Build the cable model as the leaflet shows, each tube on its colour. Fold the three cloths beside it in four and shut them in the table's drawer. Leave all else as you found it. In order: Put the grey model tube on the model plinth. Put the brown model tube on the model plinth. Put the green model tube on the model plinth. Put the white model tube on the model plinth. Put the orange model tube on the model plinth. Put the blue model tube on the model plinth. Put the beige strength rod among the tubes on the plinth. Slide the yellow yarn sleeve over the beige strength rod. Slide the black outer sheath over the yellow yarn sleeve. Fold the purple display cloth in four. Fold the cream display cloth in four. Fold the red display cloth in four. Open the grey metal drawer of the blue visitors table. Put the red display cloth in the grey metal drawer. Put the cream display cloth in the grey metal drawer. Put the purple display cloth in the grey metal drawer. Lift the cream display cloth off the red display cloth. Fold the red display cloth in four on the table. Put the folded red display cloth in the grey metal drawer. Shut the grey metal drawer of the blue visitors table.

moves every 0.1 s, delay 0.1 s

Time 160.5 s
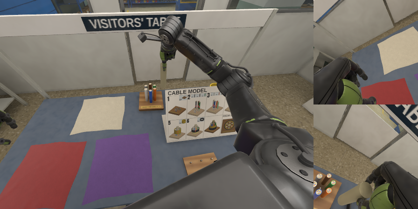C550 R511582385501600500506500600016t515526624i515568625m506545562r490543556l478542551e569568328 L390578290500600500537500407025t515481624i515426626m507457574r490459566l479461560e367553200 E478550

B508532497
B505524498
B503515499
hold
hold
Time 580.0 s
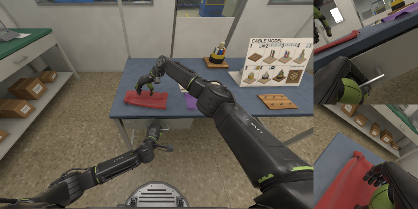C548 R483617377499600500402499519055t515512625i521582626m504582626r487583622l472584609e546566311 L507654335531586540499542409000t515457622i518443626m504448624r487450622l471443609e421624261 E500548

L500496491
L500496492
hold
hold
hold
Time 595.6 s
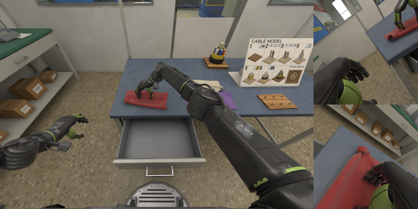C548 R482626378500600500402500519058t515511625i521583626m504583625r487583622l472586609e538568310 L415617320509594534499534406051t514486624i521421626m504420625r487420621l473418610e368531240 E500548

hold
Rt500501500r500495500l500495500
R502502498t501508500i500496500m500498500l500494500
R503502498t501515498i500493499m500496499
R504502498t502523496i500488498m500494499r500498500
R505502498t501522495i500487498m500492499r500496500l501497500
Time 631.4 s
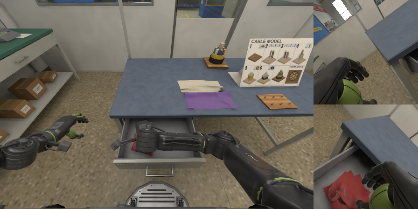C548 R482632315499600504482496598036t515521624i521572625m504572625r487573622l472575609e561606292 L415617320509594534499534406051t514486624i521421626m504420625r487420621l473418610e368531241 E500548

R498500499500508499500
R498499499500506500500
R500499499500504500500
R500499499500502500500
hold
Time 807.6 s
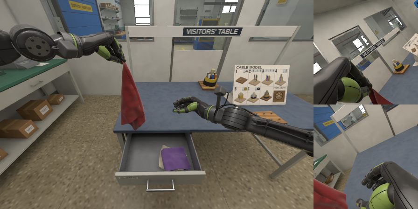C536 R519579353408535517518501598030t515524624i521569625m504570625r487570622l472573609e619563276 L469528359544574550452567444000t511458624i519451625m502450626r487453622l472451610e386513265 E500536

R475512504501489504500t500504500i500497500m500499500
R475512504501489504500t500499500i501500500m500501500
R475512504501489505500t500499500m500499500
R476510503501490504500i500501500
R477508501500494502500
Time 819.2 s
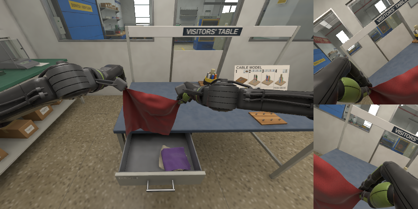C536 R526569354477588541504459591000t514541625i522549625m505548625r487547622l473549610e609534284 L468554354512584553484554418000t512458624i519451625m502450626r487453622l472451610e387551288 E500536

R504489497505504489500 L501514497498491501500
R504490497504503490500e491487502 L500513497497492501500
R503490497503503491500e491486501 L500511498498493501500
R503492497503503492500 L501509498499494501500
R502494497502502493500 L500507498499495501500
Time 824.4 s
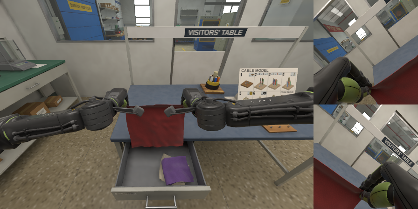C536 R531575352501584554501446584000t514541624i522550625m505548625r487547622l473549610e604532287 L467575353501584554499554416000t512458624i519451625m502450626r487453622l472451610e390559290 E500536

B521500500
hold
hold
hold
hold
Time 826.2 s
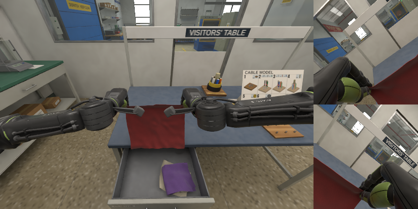C536 R530575353501584555501445584000t514541624i522550625m505548625r487547622l473549610e604532288 L467575353501584554499554416000t512458624i519451625m502450626r487453622l472451610e390559292 E500536

R500502504 L500503504
R500505507 L500505507
R500506509 L500506509
R500508511 L500507512
R500509513 L500509514
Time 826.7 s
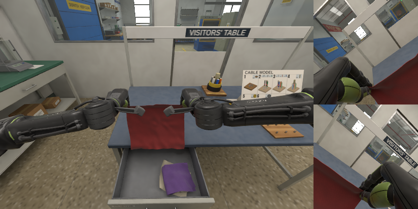C536 R531577356501584555501445584000t514541624i522550625m505548625r487547622l473549610e603535290 L467577357501584554499554416000t512458624i519451625m502450626r487453622l472451610e391561292 E500536

R500509515 L500510515
R500510515 L501510515
R500510515e494504506 L501510515
R500510514 L500510514
R500510514 L500511514
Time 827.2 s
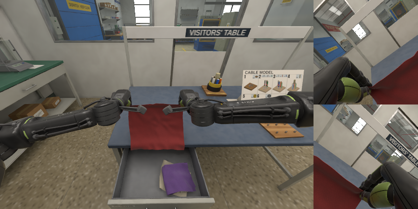C536 R530584365501584555501445584000t514541624i522550625m505548625r487547622l473549610e600538293 L467583366501584554499554416000t512458624i519451625m502450626r487453622l472451610e393564294 E500536

R500511514 L500511514
R500511514 L500511514e504504503
R500511514 L500511514e506504504
R500511514 L500510514e506504504
R501511514 L500511514
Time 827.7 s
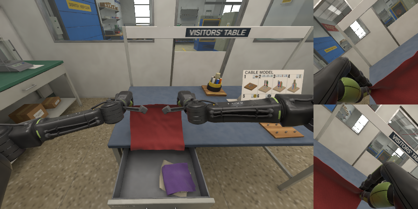C536 R530590373501584555501445584000t514541624i522550625m505548625r487547622l473549610e597542296 L468590374501584554499554416000t512458624i519451625m502450626r487453622l472451610e396567295 E500536

R501511514 L500511514
R500511514 L500511514
R500511514e492506506 L500511514
R501510515e491504506 L500511514
R501510515e491506506 L499510514501500501500
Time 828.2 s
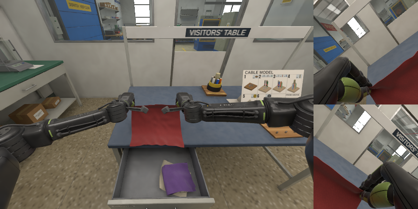C536 R531596381501584555501445584000t514541624i522550625m505548625r487547622l473549610e594546299 L468596382501584554499554416000t512458624i519451625m502450626r487453622l472451610e399570297 E500536

R500510514501500500500 L499510515
R500510514 L500511515502500500500
R501509515502500500500 L500510515
R501510515 L500510514
R500510515 L500509514501500500500e509502505
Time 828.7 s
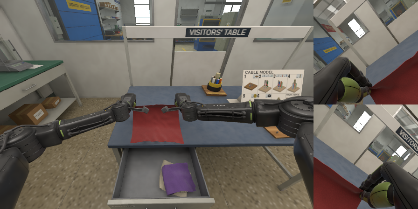C536 R531602390501583556501444583000t514541624i522549625m505548625r487547622l473549610e590551302 L468602391501583556498556417000t512458624i519451625m502450626r487453622l472451610e404573299 E500536

R500509513501500500500 L499509513
R501507511 L500507511502500500500
R500506509501500500500 L500507509
R500504507 L500504507
R500503505501500500500 L499502505
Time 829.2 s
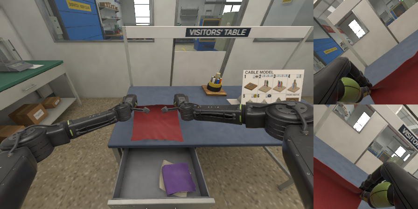C536 R531607397501582557501443582000t514541624i522549625m505548625r487547622l473549610e586555304 L468607398501582557498557418000t512458624i519451625m502450626r487453622l472451610e407575301 E500536

R500501503 L499501503
R500500501 L500500501
hold
L500499499
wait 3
R501498496 L500498497
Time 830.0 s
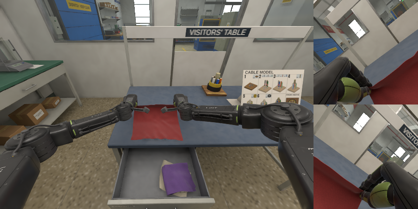C536 R531608398501582557501443582000t514541624i522549625m505548625r487547622l473549610e586556304 L468608399501582557498557418000t512458624i519451625m502450626r487453622l472451610e408575301 E500536

R501497493501500500500 L500497494501500500500
R500496491e502496499 L500496490
R500496488501500500500 L500496487501499500500
R500494485501500500500 L499495485501499500500
R501495482501501500500 L500495482501500500500
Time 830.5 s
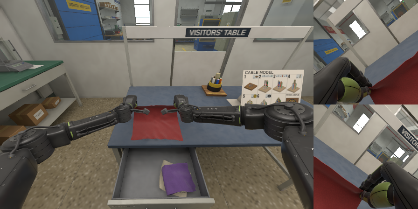C536 R531607394501581558501442581000t514541624i522549625m505548625r487547622l473549610e589555303 L468607395501581558499558419000t512458624i519451625m502451626r487453622l472451610e405576299 E500536

R501494481502500500500 L500494481502500500500
R501495481 L500495481
R500497482501500500500e506498497 L500497482501500500500e493499496
R500499482502501500500e505498497 L500499482501500500500e493499496
R500502481 L500501482502500500500
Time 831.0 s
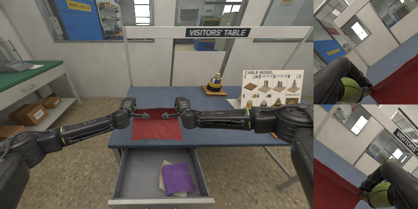C536 R531605385501580561502439580000t514541624i522549625m505548625r487547622l473549610e593554300 L468605386501580560499560420000t512458624i519451625m502451626r487453622l472451610e400576296 E500536

R500504481502500500500 L500504482
R500505481 L500505482502500500500
R501505481501500500500 L500505483
R500505482502500499500 L500505482502500501500
R500505482e502503499 L500505482
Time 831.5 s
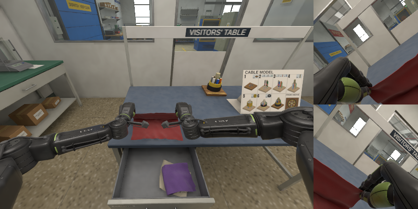C536 R531607375501578563502437578000t514541624i522549625m505548625r487547622l473549610e596557299 L468608377501578563499563422000t512458624i519451625m502451626r487453622l472451610e397580293 E500536

R500506482502500500500e502504499 L500506483502500500500e499503497
R500507483e502506498 L500507484e496504495
R500511483502500500500e501510499 L500509484502500500500
R500510484503500500500e501511499 L500511485502500500500
R500511484503500500500e501511499 L500511485503500500500
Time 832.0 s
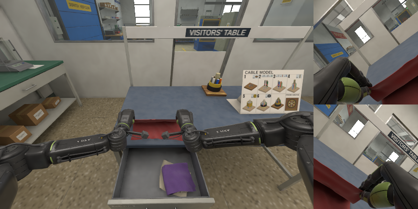C536 R530612366501575566501434575000t514541625i522549625m505548625r487547622l473549610e597561298 L467612368501575566499566425000t512458624i519451625m502451626r487453622l472451610e395583290 E500536

R500511485e500511499 L500511486503500500500
R500511485502500500500e498510500 L500510486503500500500
R500511485503500500500 L500511486502500500500
R499511485 L500511486502500500500
R500512486502500500500 L501511486
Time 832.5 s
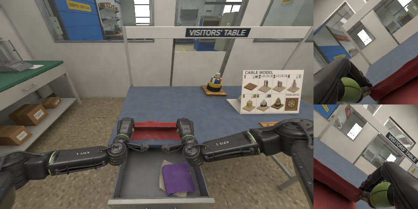C536 R530619359501572569502431572000t514541625i522549625m505548625r487547622l473549610e597567298 L467619361501572569499569428000t512458624i519451625m502451626r487453622l472451610e394588286 E500536

R500511487 L501511487501500500500
R500511488 L500509488
R500509490 L500508490
R500508491501500500500e498504501 L500507491501500500500
R500506493 L500506493
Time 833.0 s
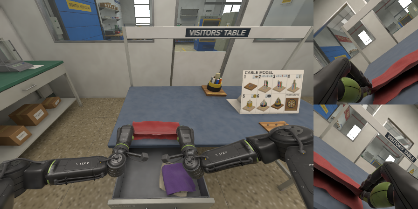C536 R530625353501571570502430571000t514541625i522549625m505548625r487547622l473549610e596571297 L467624356501571570499570429000t512458624i519451625m502451626r487453622l472451610e393592284 E500536

R500504494 L500504494
R501503495 L500503495
R501502496 L501502496
R500501498
hold
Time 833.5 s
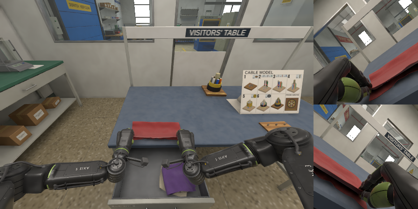C536 R530627351501570571502429570000t514541625i522549625m505548625r487547622l473549610e596573297 L467626353501571571499571429000t512458624i519451625m502451626r487453622l472451610e394593283 E500536

L500499499
hold
Ri497486494 Lt506476490i500514494
R500498500t503517493i498491496m499498498r500503500l499502500 L500498500t505483493i501509496m502503497r500498500l500498500
R500496501t501506497i498500499m499503499r500507500l498507501 L500497501t503494498i500500499m502498499r500494500l501496500
R501496501t500492500i497511501m499510500r500514500l499511500 L500496502t502509500i498489501m501489500r500488500l500490500
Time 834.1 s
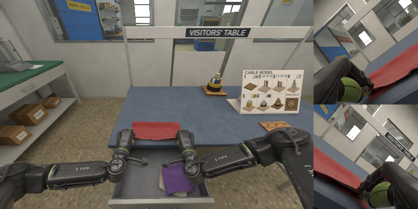C536 R530627351501571571502429571000t514542624i523549625m504549625r487549622l472551610e596573297 L467626354501571571499571429000t513457624i522450625m504449625r487451621l472449609e393593283 E500536

R501496501t501496500i498506500m500507500r500507500l500506500 L500496501t502505500i499494500m500495500r500493500l500494500
R500496501t502485501i498517500m500514500r501510500l501510500 L500496501t503516500i499483500m500487499r501490500l500490500
R500496501t501490500i499511499m500510500r500508500l501506499 L500496501t501511500i499489500m500492500r500491500
R500497501t500493500i500507500l501506499 L500497501t500508500i500493500l500494500
Rm500502500l500504499 L500498499r500496500l500494500
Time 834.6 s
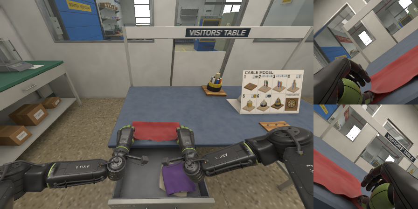C536 R530625352501571571502429571022t515529624i521566625m504565625r487564622l473564609e596572297 L467625355501571571499571429022t515472624i521434625m504435625r487436621l473437609e393592283 E500536

R500498496 L500498496t500499500
R500498492 L500498493t500499500e499498500
R501498489 L500498489e498498500
R501498487 L500497487
R500497486 L500496486
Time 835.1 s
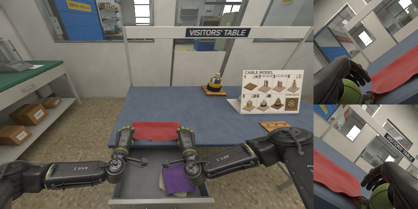C536 R530625348501571571502429570022t515529624i521565625m504565625r487566622l472567609e597572297 L467624351501571571499571429021t515471624i521435625m504435625r488435621l473433610e392592283 E500536

R500494486m500501500l500501500 L500494486t500501500r500499500l500499500
R500491488 L500492488
R499489490t500499500i500501500r500501500l500502500 L500489490i500499500m500499500
R500487493 L500487493t500501500
R500486494t500498500i500502500m500501500r500502500 L500486494t500501500i500498500m500498500r500499500l500499500
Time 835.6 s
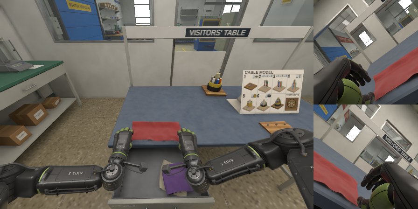C536 R530620343501570571502429570023t515528624i521565625m504566625r487566622l472568609e598572296 L467620345501571571499571429023t515472624i521434625m504434625r487434621l473432609e391591281 E500536

R500486494i500501500 L501486494m500499500
R500486494i500501500l500501500 L500486494t500501500m500499500r500499500l500498500
R500486494i500501500 L500485494r500499500l500499500e498493502
R500487495500499500500t500499500m500501500r500501500l500502500 L499486495e498492502
R500490498498497499500i500501500 L494489497499500500500
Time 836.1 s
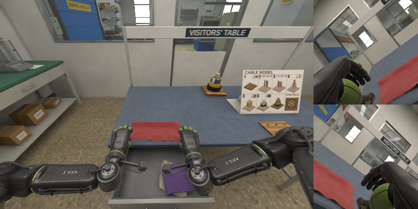C536 R530614340501571571501429571026t515527624i521567625m504567625r487568622l472570609e600569295 L467613343501571571499571429025t515473624i521433625m504433625r487432621l473430609e390589282 E500536

R500493502496494498500t500497500i500502500m500503500r500502500l500503500 L487493500497499500500
R500493505495491498500i500502500 L478493502495498500500
R500492506493488498500t501497500i500503500m500503500r500503500l500503500 L473492502494498500500
R500492507491486497500 L470490502493498500500
R500492507491486497500t500497500i500503500m500503500r500503500l500503500 L469490502493498500500
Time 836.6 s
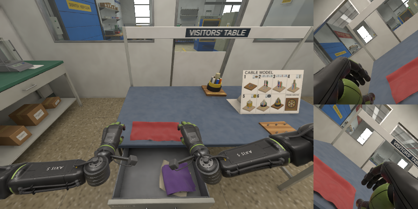C536 R530611342493577563487436576032t515523624i521570625m504570625r487571622l472573609e606562291 L457610343499576565501565424025t515473624i521433625m504433625r487432621l473430609e383583277 E500536

R501492507491486497500e515474485 L469491503493499499500e481475480
R501492507491486497500t500497500i500503500m500503500r500503500l500503500e512473486 L469491503493498499500
R500491507492486498500e508476488 L469491503492498500500
R499492507492486498500t500497500i500503500m500503500r500503500l501503500e506479490 L469490503492498500500
R499493508491486497500e503483493 L469492501493498499500
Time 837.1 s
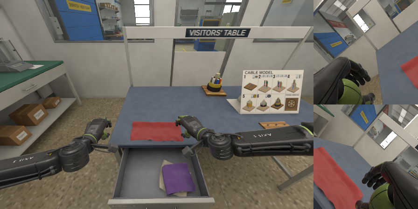C536 R529607346483588545461452579040t515520624i521574626m504574625r487575622l472577609e614546283 L438605345497585552504552415025t515473624i521433625m504433625r487432621l473430609e372569264 E500536

R498493508491486497500t500496500i500503500m500503500r500503500l500503500e500484496 L469493500494498499500
R497493508492486498500e495481500 L469494498495498500500
R496494508492486497500t500496500i500503500m500503500r500504500l500503500e489475504 L469496496496498500500
R495494509493486496500 L469498495496498500500
R494493509495486496500i500502500 L471498495497498500500
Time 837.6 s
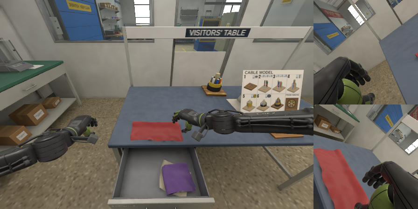C536 R527605351479594526439467572048t515515624i521578626m504578625r487579622l473581609e609534284 L422603344496590544507544410025t515473624i521433625m504433625r487432621l473430609e367562251 E500536

R496495507e482477507 L482498496498499500500
R499497502499497499500e497498502
R501500499500499500500e505509500 L501498499
Re508513499
Re510515498
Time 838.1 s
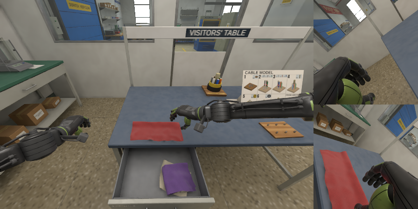C536 R526604353479595522433470567050t515514624i521579626m504579625r487580622l473582609e606531285 L417603344496591542508542410025t515473624i521433625m504433625r487432621l473430609e366561247 E500536

Re510518498
Re508519499
Re509521498 L500499499
Re509523498
R501499499e508523498
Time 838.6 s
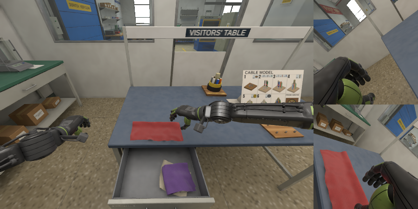C536 R526604352480595522433470567050t515514624i521579626m504579625r487580622l473582609e612541284 L417603344496591542508542410025t515473624i521433625m504433625r487432621l473430609e366561247 E500536

Re507525498
Re506526498
Re505527498
Re504526498
R500499500t500498500i500502500m500502500r500501500l500502500e502524499 L499499499e500500499
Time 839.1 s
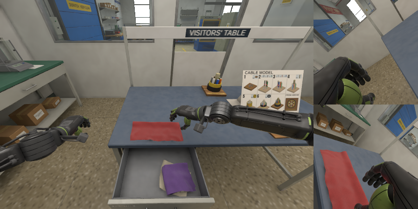C536 R526604352480595522433470567050t515514624i521579626m504579625r487580622l473582609e614552283 L417604344496591542508542410025t515473624i521433625m504433625r487432621l473430609e366561247 E500536

R497499504499495498500e496510506 L489499497499499500500
R493498509497489496500t500497500i500503500m500503500r500503500l500503500e488498515 L476499495498499499500
R489497512497485495500e482494519 L470498494497498499500e498494487
R488498513497485494500t500497500i500503500m500503500r500504500l500502500 L468499493496498499500
R488499513497485494500l500502500 L469499493496499499500
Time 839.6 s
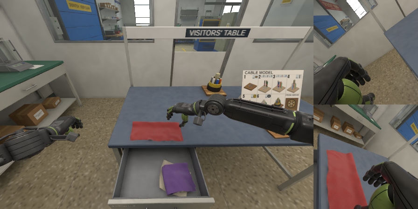C536 R523604357482597515421477557055t515512624i521582626m504582625r487583622l473585609e610556288 L407603342496592538511539408025t515473624i521433625m504433625r487432621l473430609e365558241 E500536

R488498512497485495500t500497500i500503500m500503500r500503500l501500501 L469498493497499500500
R489498510497486495500l500500501 L473498494497498500500
R491499509497488496500t500498500i500502500m500502500l500500501 L476498494
R493499508498490497500l500503500 L481498495498499500500
R495499506498492497500t501499500i500501500m500502500r501501500 L484498496498499500500
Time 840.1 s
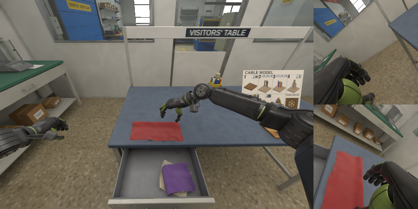C536 R517603363489599505407488534062t514508624i521585626m504585625r487586622l472587610e596558299 L391604339496594533513533407025t515473624i521433625m504433625r487432621l473430609e365555230 E500536

R496498504499494498500 L488498497
R497499503499495498500 L492498497499499500500
Rt500499500 L496499498
L499499499
hold
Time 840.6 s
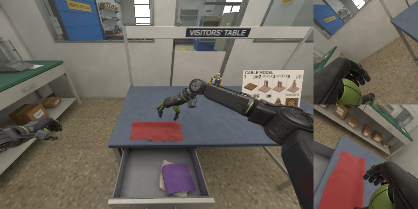C536 R515603364492600502404492527064t515507624i521586626m504587625r488587622l473588610e591559302 L386603338495595531514531406025t515473624i521433625m504433625r487432621l473430609e365554229 E500536

hold
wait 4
R499501501500499500500
R496503502500498500500
R492506503500496499500
R490508504500495498500
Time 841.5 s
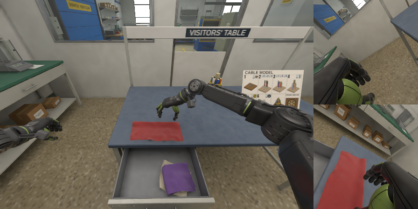C536 R513605365492600502403492524064t515507624i521586626m504587625r488587622l473588610e588560303 L386603338495595531514531406025t515473624i521433625m504433625r487432621l473430609e365555229 E500536

R487510506500494498500
R485512508500493498500
R483513508500493498500
R483514508500493497500
R484513508501492497500
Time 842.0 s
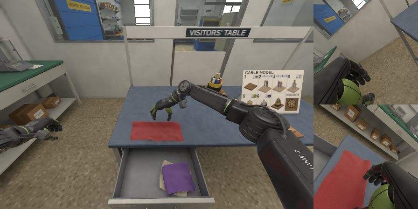C536 R505612370497600500401497512064t515507624i521586626m504587625r488587622l473588610e574563308 L387603338495595531514531406025t515473624i521433625m504433625r487432621l473430609e365554229 E500536

R485514507501492498500
R488514505500494498500
R492514503
R497513501
R500512500501499500500e493504500
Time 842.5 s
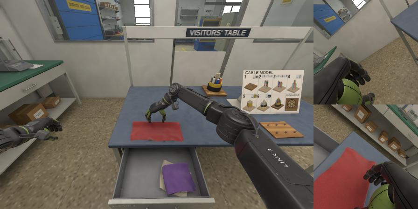C536 R500620373499600500400499504064t515507624i521586626m504587625r488587622l473588610e561567310 L387604338495595531514531406025t515473624i521433625m504433625r487432621l473430609e365554229 E500536

R501508499e496501500
R500505499
L501499499
hold
hold
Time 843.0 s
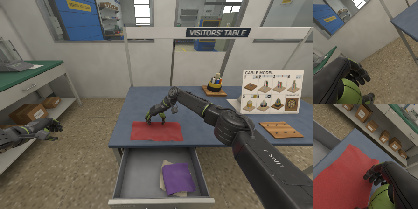C536 R499624373500600501400499502064t515507624i521586626m504587625r488587622l473588610e559568310 L387604338495595531514531406025t515473624i521433625m504433625r487432621l473430609e365555229 E500536

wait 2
R501500499
R501501499
R501502499
R501502499
R501503498
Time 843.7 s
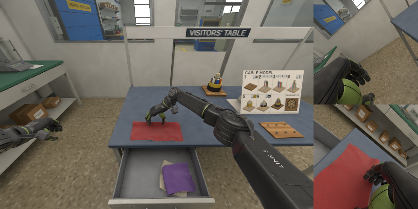C536 R499625373499600501400499502064t515507624i521586626m504587625r488587622l473588610e559569310 L387604338495595531514531406025t515473624i521433625m504433625r487432621l473430609e365554229 E500536

R501503498
R501502499
R501502499
R501502499
R502502499
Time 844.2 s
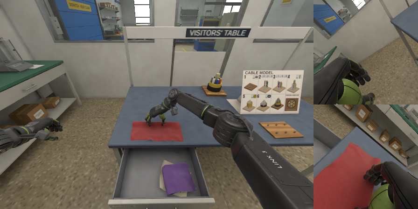C536 R499627373499600500400499502064t515507624i521586626m504587625r488587622l473588610e559570310 L387604338495595531514531406025t515473624i521433625m504433625r487432621l473430609e365554229 E500536

R501502499
R501503499
R501502499
R501502499
R501502499
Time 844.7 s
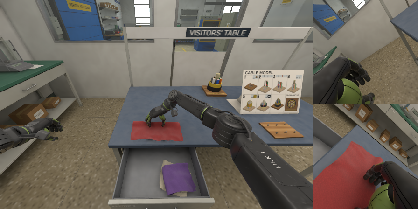C536 R499628373499600501400499502064t515507624i521586626m504587625r488587622l473588610e558571310 L387604338495595531514531406025t515473624i521433625m504433625r487432621l473430609e365555229 E500536

R501503499
R501503499
R501502498
R501502499
R501504499
